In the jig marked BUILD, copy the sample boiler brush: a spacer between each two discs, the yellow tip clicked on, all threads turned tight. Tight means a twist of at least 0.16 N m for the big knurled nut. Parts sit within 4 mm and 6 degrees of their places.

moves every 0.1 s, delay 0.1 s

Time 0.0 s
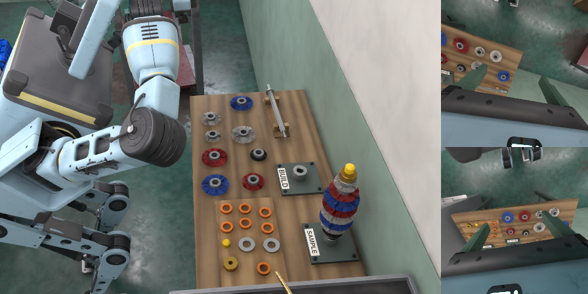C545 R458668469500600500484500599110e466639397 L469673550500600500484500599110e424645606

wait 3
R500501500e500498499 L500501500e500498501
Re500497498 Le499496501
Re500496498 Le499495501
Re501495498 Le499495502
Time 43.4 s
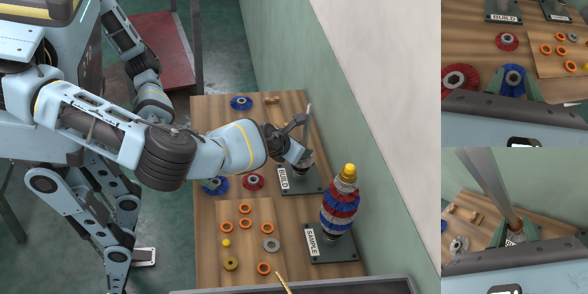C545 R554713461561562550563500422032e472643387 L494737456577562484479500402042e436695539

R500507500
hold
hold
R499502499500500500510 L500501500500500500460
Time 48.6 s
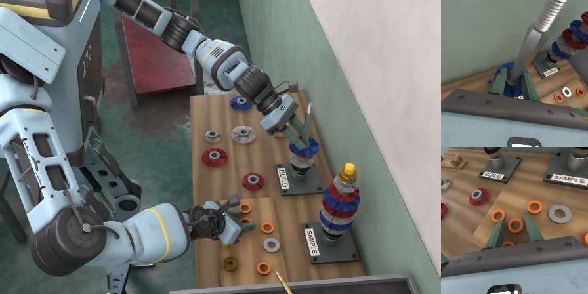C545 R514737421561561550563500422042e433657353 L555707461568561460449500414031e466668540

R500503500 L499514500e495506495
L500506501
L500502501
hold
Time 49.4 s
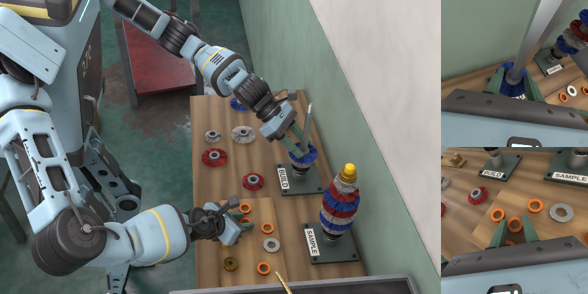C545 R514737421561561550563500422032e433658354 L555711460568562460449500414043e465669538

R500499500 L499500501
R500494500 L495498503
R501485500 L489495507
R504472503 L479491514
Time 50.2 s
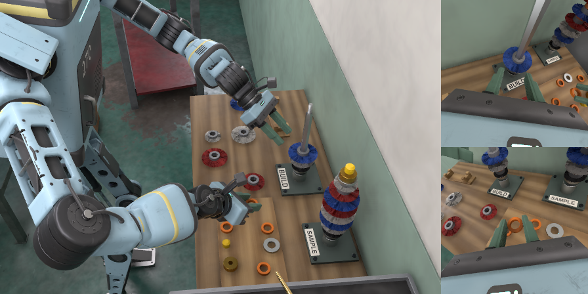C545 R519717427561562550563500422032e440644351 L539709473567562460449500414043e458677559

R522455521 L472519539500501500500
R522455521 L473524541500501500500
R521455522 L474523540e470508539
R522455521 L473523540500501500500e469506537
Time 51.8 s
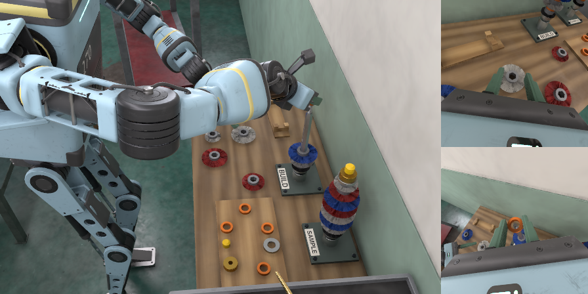C545 R553666460561561550563500422032e470612377 L513729510566562457446500416043e431680594

hold
R500501500
R501505502 L500501500
R502511504 L501502499
R502519504 L502504499
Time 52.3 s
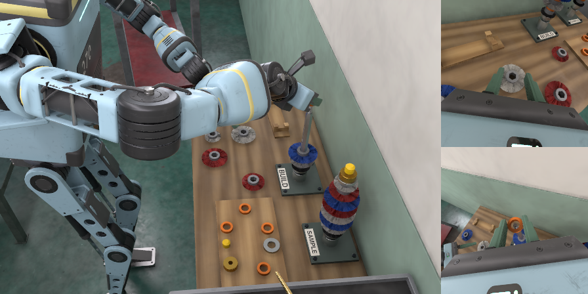C545 R553668461561562550563500422032e471613378 L513730510566562457446500416043e431680593

R501525502 L504505498
R500530501 L504507497
R500532500 L505508497
R500539500 L505509497
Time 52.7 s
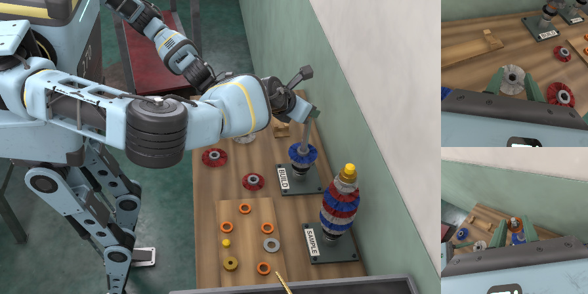C545 R554680461561562550563500422032e472621380 L515733509566562457446500416043e432682591

R500546500 L504508498
R500548500 L502508499
R500544500 L501507499
R499536500 L500506499
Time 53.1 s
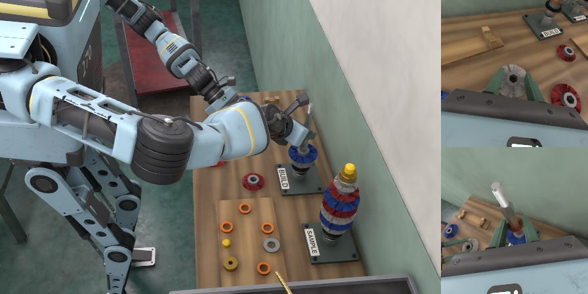C545 R554700462561561550563500422032e472635383 L516736509566562457446500416043e433683589

R499528499 L500506499
R500519499 L500505500
R500513500
hold
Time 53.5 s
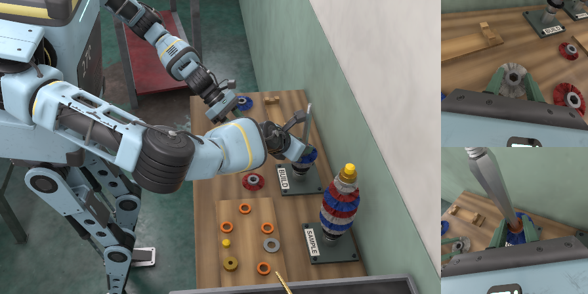C545 R554709462561561550563500422032e472641385 L516738508566562457446500416043e432683589

R499503500 L500500500
hold
R499503499500500501510 L501500500500500500460
L501500500500500500460
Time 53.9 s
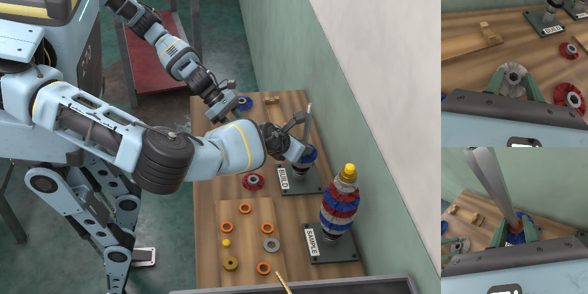C545 R554709462562561550563500422032e472642385 L516738508566562457446500416037e432683588

L501500500500500500463
L500500500
L500499500
R495497496 L500494500
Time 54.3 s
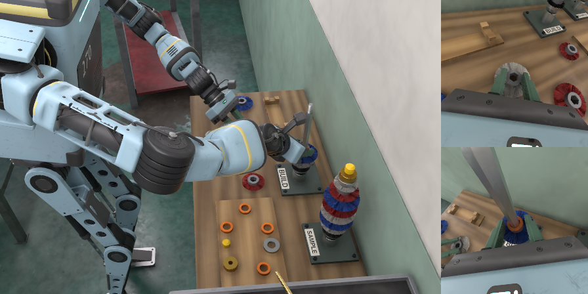C545 R554710461561561550563500422042e472642385 L516738508566562457446500416031e432683588

R489495491 L501486499
R479492483 L503474497
R470492476 L506464492
R466498473500498500500 L511458486
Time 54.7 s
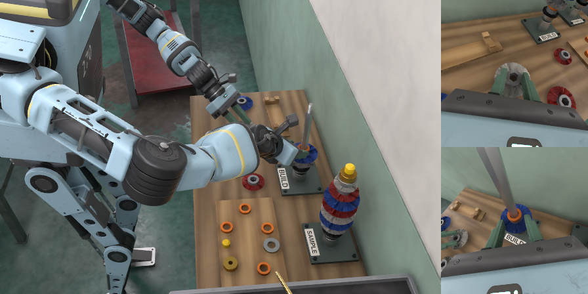C545 R545707455561561550563500422042e466641374 L518727507566562457446500416031e436680591

R465508473500495500500 L514456481e521493492
R464520474500493500500 L517456479e523493487
R463528474500492500500 L518456479500499500500
R463530474500492500500 L518454479
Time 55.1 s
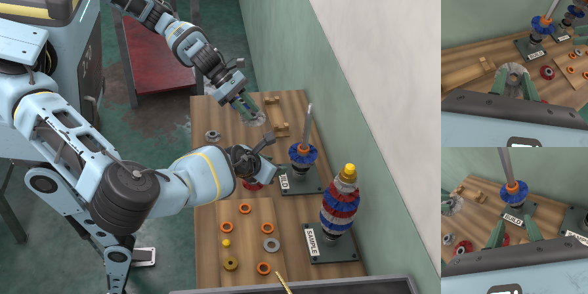C545 R530714443557561555570500428042e455643362 L525708499566562458446500416031e446676586

R462531474500492501500 L517457479
R465528476500492500500 L517456478
R470524478500493500500 L518455478
R478518484500495500500 L518456479
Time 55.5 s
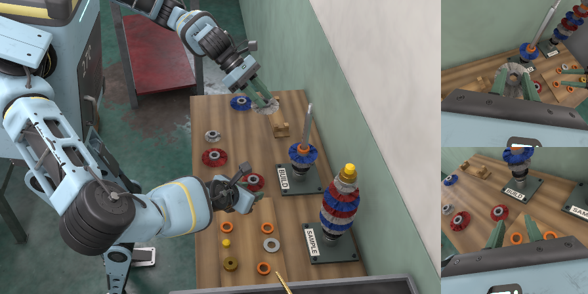C545 R515726433550561561577500436042e445645355 L532689489566562458447500415031e458669578

R487511491 L517456479
R494506496500499501500 L518457478500499500500e523482474
L519459477
L522466472
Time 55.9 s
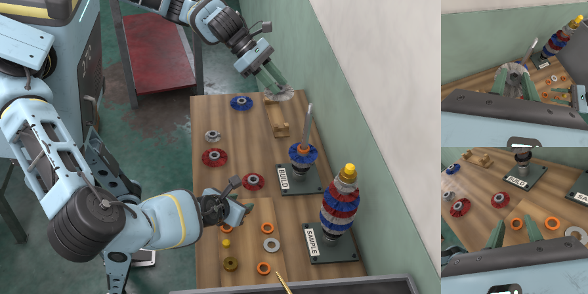C545 R511729430548562562579500438042e444645354 L540671480567562459447500415031e468660567

L525473469
L526485466
L525495468
L519500476
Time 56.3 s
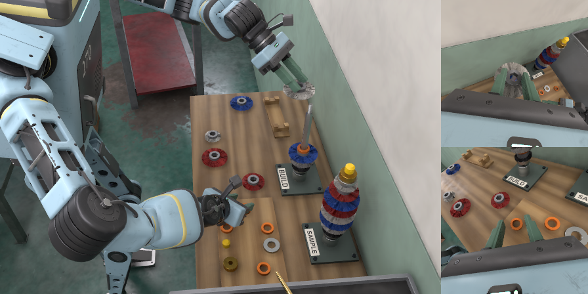C545 R511729430548562562579501438042e444645354 L551663466567562459447500415031e475652551

L512501486
L506501494
hold
hold
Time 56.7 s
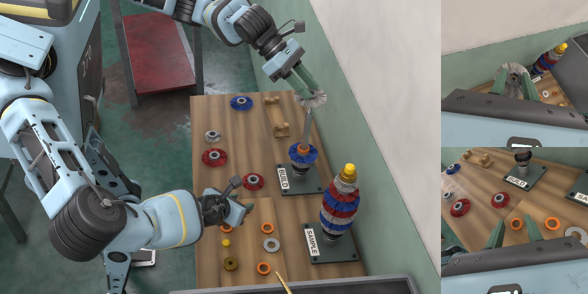C545 R511729430548562562579501438042e444645354 L554664462567562459447500415031e476650546

hold
hold
R500501501 L502506498
R501502501 L503514495
R502505502 L502523496
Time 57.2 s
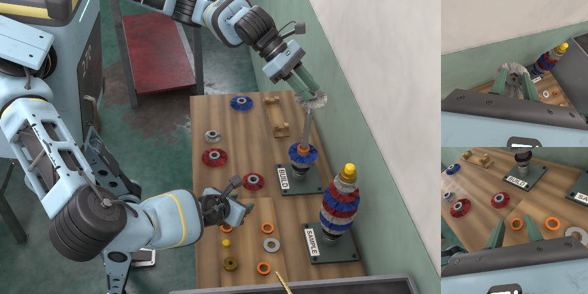C545 R512729431548562562579501438042e444646354 L555667461567562459447500415031e476651545

R502508504 L500530498
R503510505 L500537500
R503511505 L500542500
R503510504500500499500 L500547500
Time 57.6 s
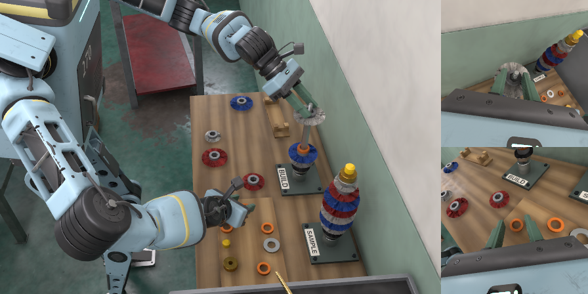C545 R513733433548562562579501438042e445649357 L555682461567562459447500415031e473658544

R502509503 L499551500e487523494
R501508502 L499545500
R501507501 L499535500
R500506500 L500523500
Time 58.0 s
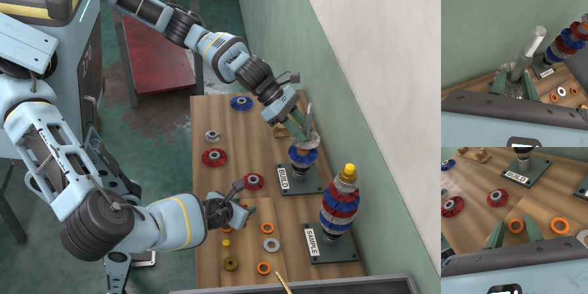C545 R514736434549561562579500438042e445653358 L555701460567562459447500415031e468665542

R500504499 L500516500
R500501500 L500508500
hold
hold
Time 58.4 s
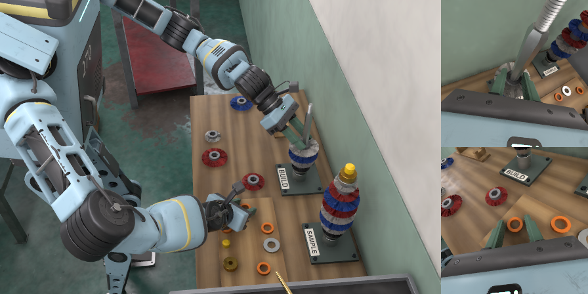C545 R514737433549561562579500438042e445653359 L555705460567562459447500415031e467667541

R500501500500500500460 L500501501500500500512
R500500500500500500460
R500500500500500500460
L500500500
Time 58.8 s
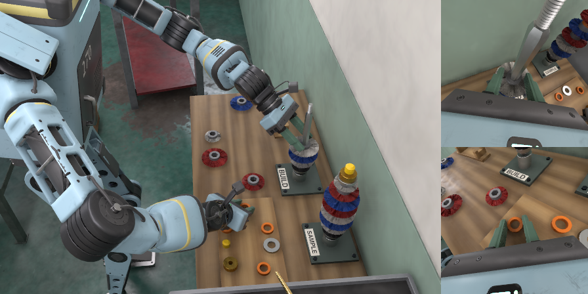C545 R514738433549561562579500438032e445654359 L555705461567562459447500415043e467667541

R500499500 L499500500
R500493500 L495498503
R501486500 L490496507
R504474502 L480492513
R507464505500501500500 L471490518
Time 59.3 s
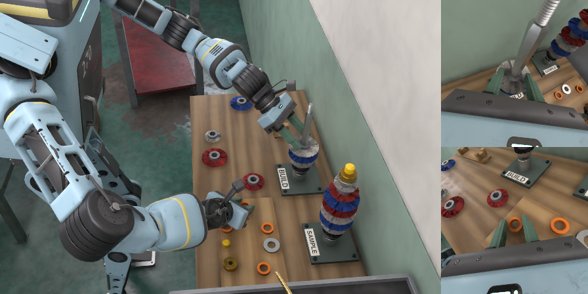C545 R514733434549561562579500438032e446649357 L552704462567562459447500415043e466669547

R513457509500503500500 L465494519500502500500
R518455512500504501500 L463502518500505500500
R521453514500504501500e515471503 L461513516500508500500
R522454515500504500500e514473505 L460521514499510500500
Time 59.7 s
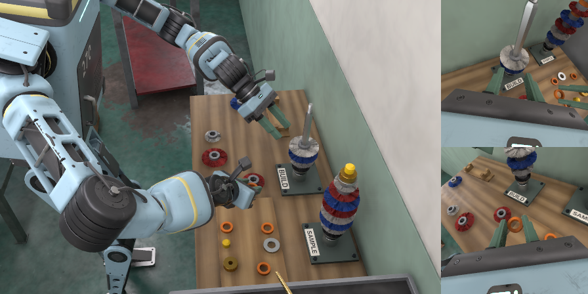C545 R520715438551561560576500435032e451636357 L536703471565561456443501418043e460674562

R521455515500504500500e514472506 L458525513499511501500e477513532
R521454514500504500500e514470508 L457524514500511500500e477510531
R521454514500504500500e514470509 L457526514500512500500e477507531
R522453515500504499500e513469511 L457525514500512500500
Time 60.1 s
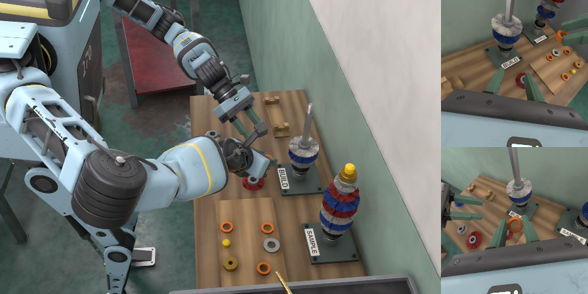C545 R529695444555562557572500430032e457624360 L518713477557561446431500428043e450679576

R521454514500504500500e513469513 L457526514500511500500
R522454514500504500500 L458525514500511500500
R523459516500504500500 L462522513500510500500e489492524
R526464518500504500500 L468518511500509500500e494489520
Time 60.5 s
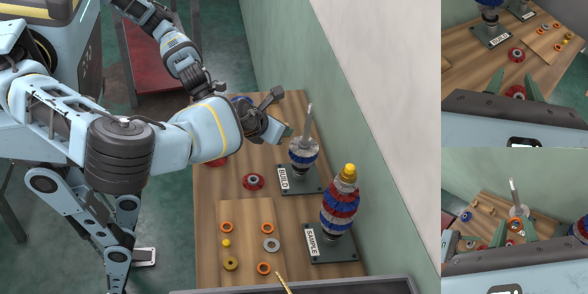C545 R538675450558561553567500426032e462611366 L500724483547562437420500440043e442678588

R530475520500504500500 L478514508500506500500
R530486521500503500500 L486509505500504501500
R524494517500502499500 L494504502
R516498510
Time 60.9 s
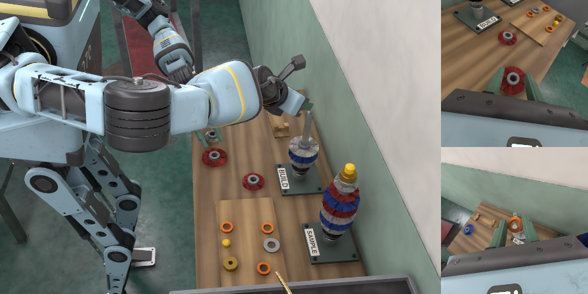C545 R550666458560562550564500423032e470605378 L491729486542562433415500447043e440676591

R507501504500501500500
hold
hold
hold
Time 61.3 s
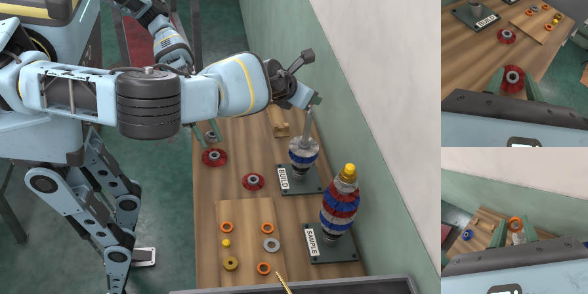C545 R553666460561562550563500422032e471605380 L491729486542562433415500447043e440676591

R501506502 L500501499
R503513504 L501502498
R502522503 L501505497
R501529501 L502507496
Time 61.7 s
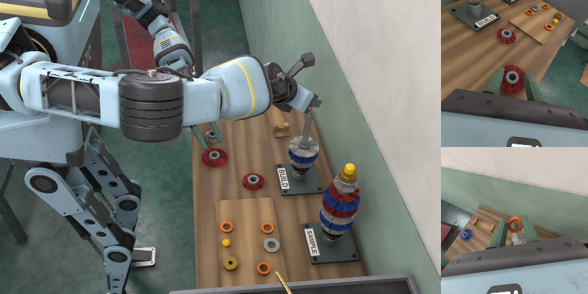C545 R554671461561562550563500422032e472609381 L491730485542562433415500447043e440677590

R500535500 L503510495
R500537500 L503510494e504503493
R500543500 L502510496e505501494
R499547500 L502509498e504500496
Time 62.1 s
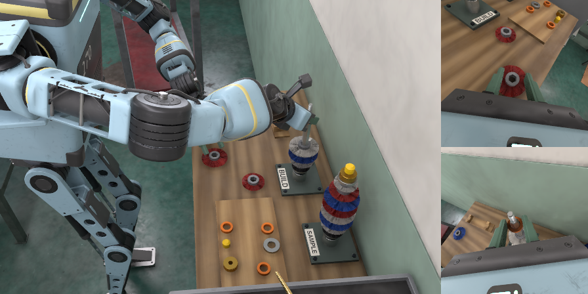C545 R554688461561562550563500422032e474622382 L492734483541562433415500447043e442678588

R499540500 L502508499e502501496
R500531499 L500506498e500502497
R500521499 L499505499e499502498
R499515500 L500504500e499501499
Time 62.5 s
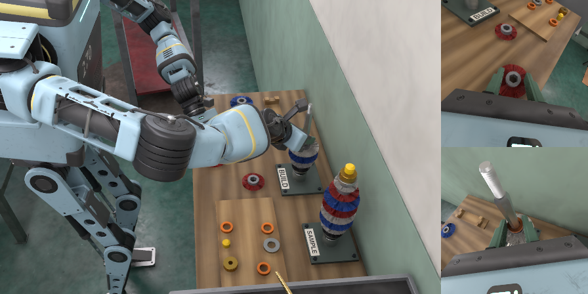C545 R554702461561561550563500422032e473633384 L493737482541562433415500447043e442679586

R500507500 Le499500499
R500503500 L500501500
hold
R499502500499500500510 L500501500500500500460
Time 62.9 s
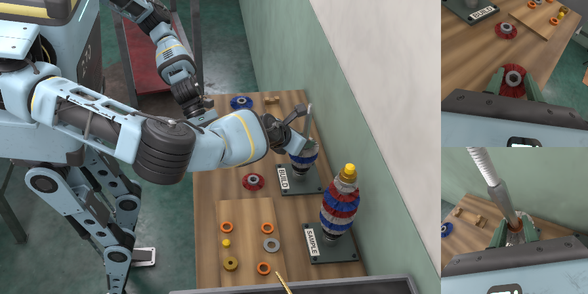C545 R554703461562561550563500422032e473635384 L493738482541562433415500447043e442679586

L500500500500500500460
R500502500500500501500 L500500501500500500463
hold
R499499499 L500499500
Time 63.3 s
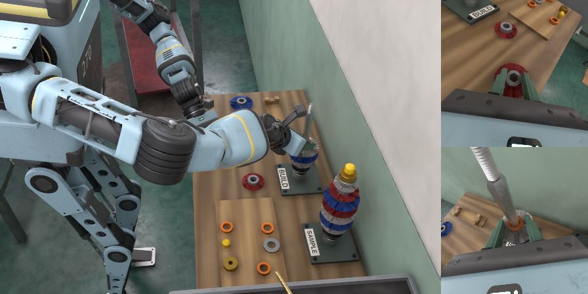C545 R554704461561562550563500422042e473635385 L493738482542562433415500447031e442679586

R495498495 L500493500
R490495491 L501485499
R480491483 L506474498500499500500
R471490477500501500500 L511464496500497500500
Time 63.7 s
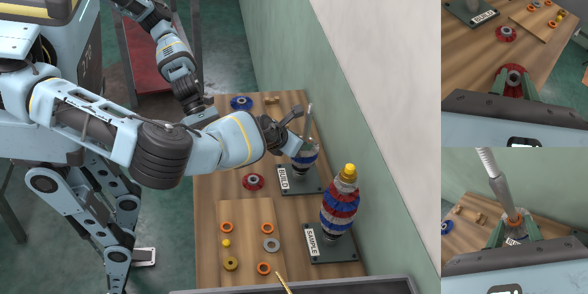C545 R549702458561562549563500422042e470634378 L494732482542562433416500447031e444677587

R468496474500504500500 L518457494500495500500
R468505475500507500500 L525456492500493500500
R469515475500511500500 L529456490500492500500
R467521474500514500500 L529456490500492500500
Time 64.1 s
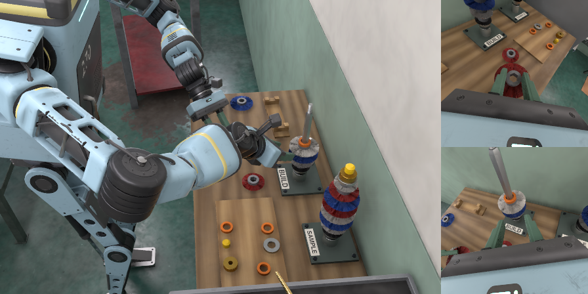C545 R535703446566562543555500416042e458640365 L503713479548562438421500439031e451671585

R464526472500516500500 L529456490500492500500e521489485
R463526470500517500500 L529455490500492500500e521488483
R462527470500518500500 L528456491500492500500
R463526470500518500500 L529456491500492499500
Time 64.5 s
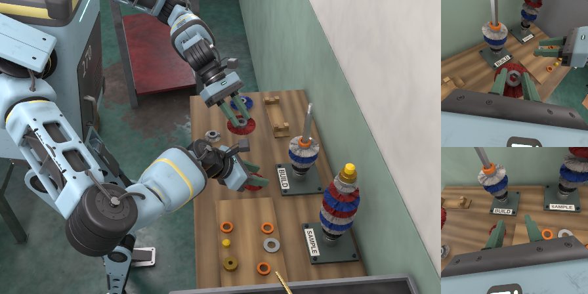C545 R519714434575562525532500405042e444652357 L516694475555562444429500430031e461665578

R461528470500518500500 L529457491500492500500
R462526471500517500500 L529456491500492500500
R467524475500515500500 L529456490500492500500
R474519479500512500500 L531459490500492500500
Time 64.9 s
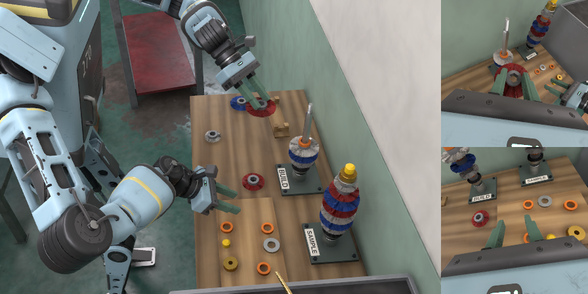C545 R504725422579562506507500400042e433658354 L528675471562561451438500422031e470656569

R481513486500508500500 L535466489500492500500
R489508492500505500500 L540475487500493500500
R495504496 L542486485500494499500
L539495486500496499500
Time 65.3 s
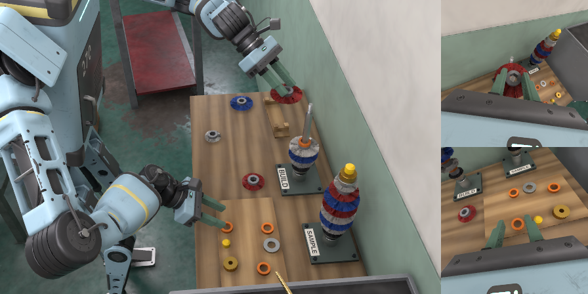C545 R498728417579561499498500400042e430660354 L545664465566562458446500416031e477647556

L529500490500497499500
L518501494500498500500
L509500497
L503500499
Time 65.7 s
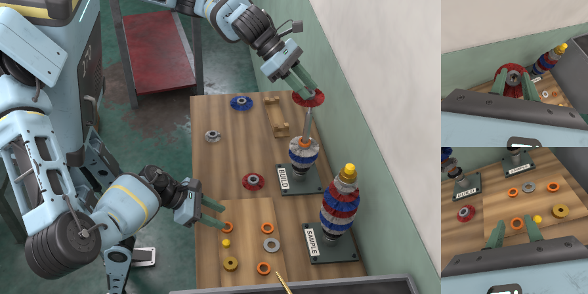C545 R498728417579561499499500400042e430660354 L554663462568562460449500414031e478644549

hold
hold
hold
R501501500 L502505498
R502503500 L503511496500499500500
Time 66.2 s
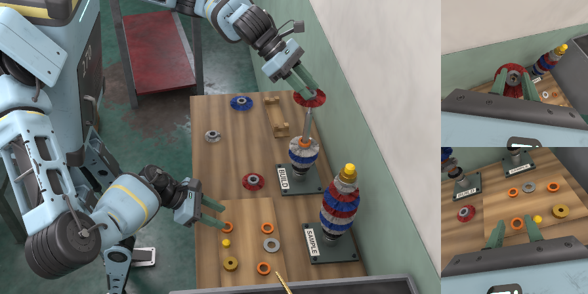C545 R498729417579561499499500400042e430660354 L554664462568562460449500414031e478644548

R503505500 L503520496e496513493
R505507500 L501526497
R506509499 L500531499
R506509499 L500533500
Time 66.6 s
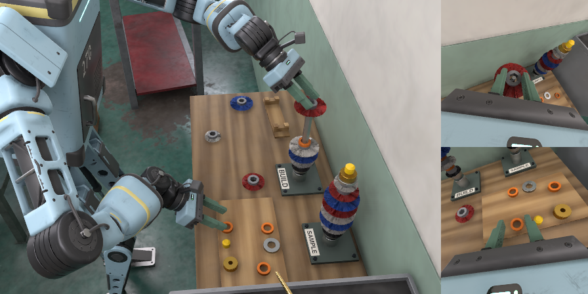C545 R500731417579561499499500400042e431662355 L555673460568562460450500414031e476650546

R505509499 L500541500
R503509500 L500545500
R502508500 L500539500
R500507500 L499530500
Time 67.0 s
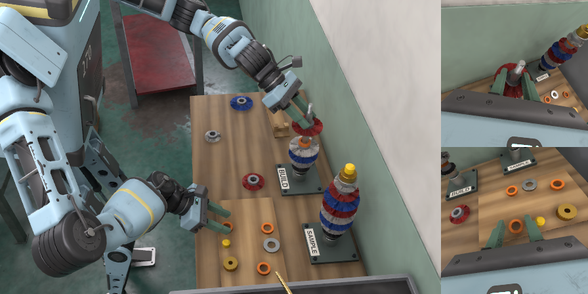C545 R502735417579561499499500400042e431664356 L555691460568562460450500414031e473658545

R500506499 L499520500
R500504500 L500514500
L500507500
hold
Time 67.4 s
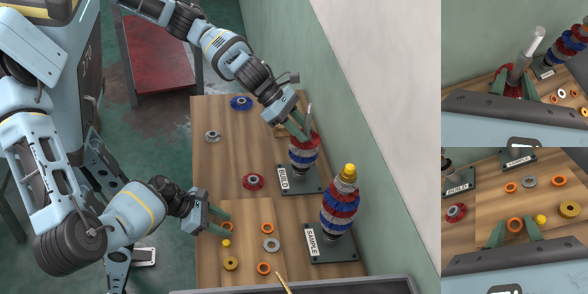C545 R502737417579561499499500400042e431664357 L555699460568561460449500414031e472660543

L500501501
R500501500500500500460 L500501501500500500511
R500501500500500500460
R500500500500500500462
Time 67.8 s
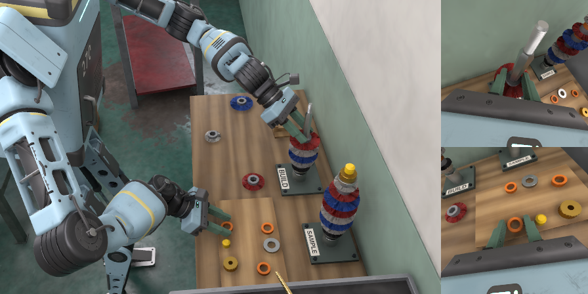C545 R502737417579561499499500400032e431664357 L555699460568561460449500414042e471660544

hold
R500498500 L499499500
R501493500 L495498503
R501486500 L488495507
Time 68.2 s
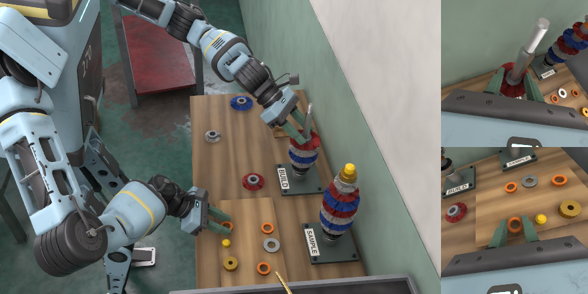C545 R502736417579561499499500400032e431664357 L554698461568561460449500414042e471661545

R504476503500499500500 L478492515
R509467507500497500500 L470490522
R516462514499494500500e513482495 L469496530500499500500
R522461518500491500500 L473504536500498500500
